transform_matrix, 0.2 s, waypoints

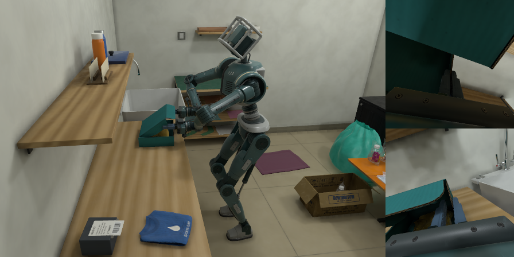R 496 -122 134, 99 -12 0, -12 -99 -6, 17. L 532 104 126, 100 5 6, -4 99 -15, 2. Base. Camera 590 1747 866, -13 -90 -42, -99 14 0
right matrix: -0.005 -0.122 0.993 0.496 -0.061 -0.991 -0.122 -0.122 0.998 -0.061 -0.003 0.134; gripper: 0.017
left matrix: 0.065 -0.044 0.997 0.532 -0.143 0.988 0.053 0.104 -0.988 -0.145 0.058 0.126; gripper: 0.002
base: 0.000 0.000 0.000

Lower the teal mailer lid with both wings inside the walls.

right matrix: 0.048 -0.106 0.993 0.479 -0.017 -0.994 -0.106 -0.123 0.999 -0.012 -0.050 0.134; gripper: 0.033
left matrix: 0.063 -0.052 0.997 0.532 -0.137 0.989 0.060 0.104 -0.989 -0.141 0.055 0.126; gripper: 0.000
